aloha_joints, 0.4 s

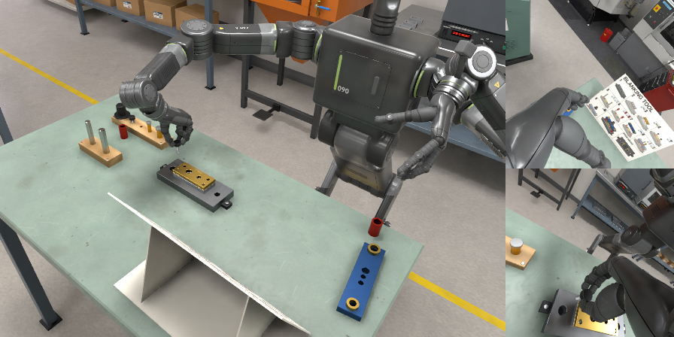R joints 93 48 -99 67 113 -115 -147, 434 -372 120, 0 0 -100, -98 19 0, 14, tips 15 30 124, 24 59 125, 6 60 126, -10 43 56, -22 42 51. L joints 69 59 -25 138 69 -103 144, 405 215 370, 57 -68 -47, -55 -73 40, 96, tips 15 12 123, 21 -106 124, 4 -106 125, -13 -107 122, -28 -104 102. Torso joints 344. Base. Camera 1087 369 816, -63 -45 -63, -61 79 5
[1.205, 1.027, -0.433, 2.411, 1.198, -1.803, 2.519, 1.00, 0.015, 0.012, 0.123, 0.021, -0.106, 0.124, 0.004, -0.106, 0.125, -0.013, -0.107, 0.122, -0.028, -0.104, 0.102, 1.615, 0.842, -1.728, 1.173, 1.976, -2.012, -2.568, 0.15, 0.015, 0.030, 0.124, 0.024, 0.059, 0.125, 0.006, 0.060, 0.126, -0.010, 0.043, 0.056, -0.022, 0.042, 0.051, 0.344, 0.000, 0.000, 0.000]

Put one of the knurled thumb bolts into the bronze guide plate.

[1.209, 1.025, -0.433, 2.409, 1.201, -1.806, 2.519, 1.00, 0.015, 0.012, 0.123, 0.021, -0.106, 0.124, 0.004, -0.106, 0.125, -0.013, -0.107, 0.122, -0.028, -0.104, 0.102, 1.673, 0.740, -1.832, 1.227, 1.944, -2.006, -2.739, 0.00, 0.015, 0.044, 0.121, 0.023, 0.053, 0.123, 0.006, 0.052, 0.123, -0.010, 0.043, 0.055, -0.021, 0.041, 0.051, 0.343, 0.000, 0.000, 0.000]
